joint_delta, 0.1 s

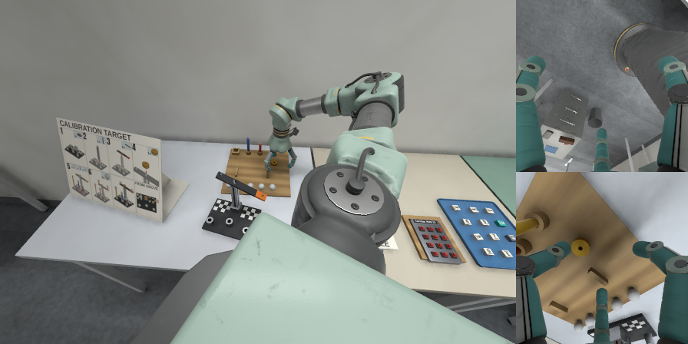R joints 90 94 -118 95 -113 74 29, 292 -608 56, 0 0 -100, -68 74 0, 87, tips 0 -52 147, 44 26 147, -44 26 147. L joints 124 56 -87 117 -111 138 -76, 360 273 430, 0 0 -100, 0 -100 0, 142, tips 0 82 147, 71 -41 147, -71 -41 147. Torso joints 413. Base. Head -59 48. Camera 65 -69 646, 34 -57 -75, -86 -52 0

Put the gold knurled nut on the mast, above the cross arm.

R500497501501499502491501t500501500i500500500m500500500 B500500500
